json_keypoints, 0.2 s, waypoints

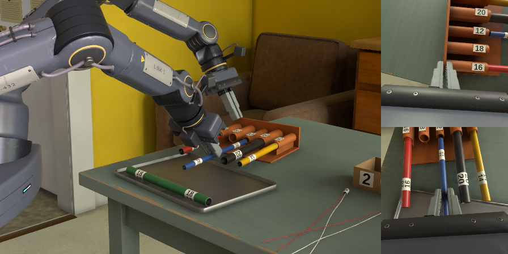R 499 327 819, 27 61 -75, 92 -40 0, 11. L 513 581 840, 45 -20 -87, -40 -92 0, 5. Camera 737 -1011 1236, -20 94 -26, 98 21 0
{"right": {"points": [467.0, 254.0, 908.4, 484.8, 333.5, 818.9, 513.6, 320.9, 818.9]}, "left": {"points": [459.1, 604.8, 944.2, 508.6, 570.0, 839.8, 518.4, 592.6, 839.8]}}

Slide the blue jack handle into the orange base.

{"right": {"points": [467.6, 256.0, 907.8, 490.7, 333.8, 818.8, 509.4, 325.6, 818.9]}, "left": {"points": [459.3, 603.6, 942.0, 509.4, 570.6, 837.6, 517.6, 589.4, 837.6]}}
